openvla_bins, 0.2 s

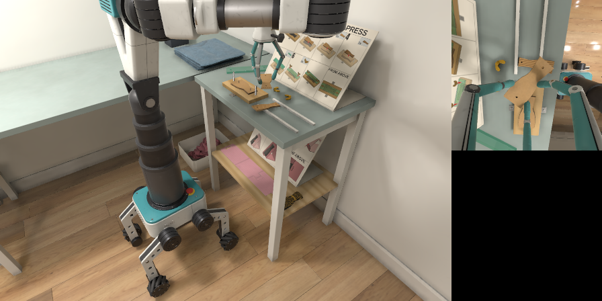R 146 -282 1093, 6 77 63, -99 11 -4, 54, tips 0 -38 200, 28 16 199, -26 16 199. Base. Camera 1382, -5 -77 -63

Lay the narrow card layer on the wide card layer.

100 108 156 126 93 98 57 128 128 128 128 129 128 126 127 128 128 128 128
